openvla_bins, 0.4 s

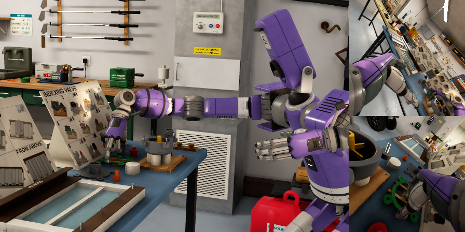R -208 147 1722, -3 98 19, -25 17 -95, 64, tips 16 -4 125, 19 31 97, 4 118 123, -10 40 66. L 267 66 1283, -68 2 73, 70 -27 66, 96, tips 15 12 123, 21 -106 124, 4 -106 125, -13 -107 122. Base. Camera 1373, 3 -98 -18

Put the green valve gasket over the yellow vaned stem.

128 134 129 128 128 128 170 128 128 128 128 128 120 128 128 128 128 128 128 128 128 128 128 128 128 255 128 128 128 128 128 128 128 128 128 128 128 128 128 128 128
